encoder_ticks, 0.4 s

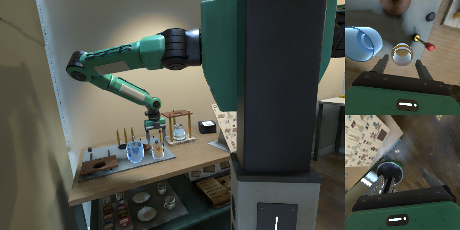R joints 123 69 -107 116 -74 98 -134, 479 -368 472, 0 0 -100, 0 -100 0, 110. L joints 72 85 -113 125 62 -58 79, 339 426 109, 0 0 -100, 51 -86 0, 78. Torso joints 743. Base. Camera -578 164 461, 96 17 -22, 16 -98 -7
3447,2835,832,3362,1210,3160,521,110,2862,3017,765,3473,2753,1385,2950,78,743,0,0,2048

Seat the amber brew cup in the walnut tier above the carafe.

3446,2836,831,3364,1209,3158,521,110,2836,2986,747,3442,2726,1416,2973,78,745,0,0,2048
